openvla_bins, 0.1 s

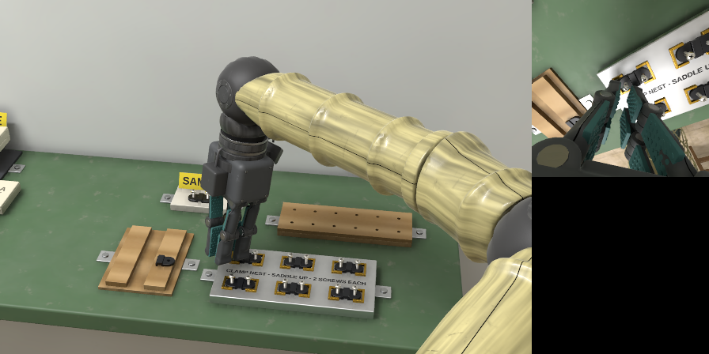R -52 95 1126, -14 88 45, 57 44 -69, 12. Camera 1533, 0 -84 -54

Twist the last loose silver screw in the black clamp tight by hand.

129 128 127 127 110 117 28
